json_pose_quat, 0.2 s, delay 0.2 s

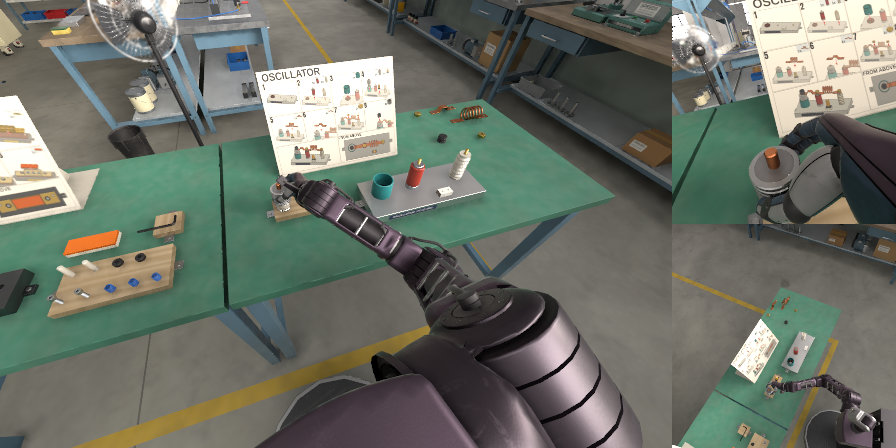R 603 -173 919, 54 54 -64, 71 -71 0, 45, tips 13 10 104, 20 68 105, 5 68 105, -8 34 55, -18 33 50. Base. Head -32 52. Camera 114 -42 1399, 52 -33 -79, -53 -85 0
{"arm": {"position": [0.603, -0.173, 0.919], "rotation": [0.163, -0.837, -0.346, -0.392], "gripper": 0.045, "thumb": [0.013, 0.010, 0.104], "index": [0.020, 0.068, 0.105], "middle": [0.005, 0.068, 0.105], "ring": [-0.008, 0.034, 0.055], "little": [-0.018, 0.033, 0.050]}, "base": [0.000, 0.000, 0.000], "head": [-0.560, 0.907]}

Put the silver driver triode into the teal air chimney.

{"arm": {"position": [0.603, -0.173, 0.923], "gripper": 0.028, "thumb": [0.015, 0.036, 0.099], "index": [0.019, 0.053, 0.103], "middle": [0.005, 0.056, 0.102], "ring": [-0.008, 0.034, 0.051], "little": [-0.017, 0.033, 0.047]}}
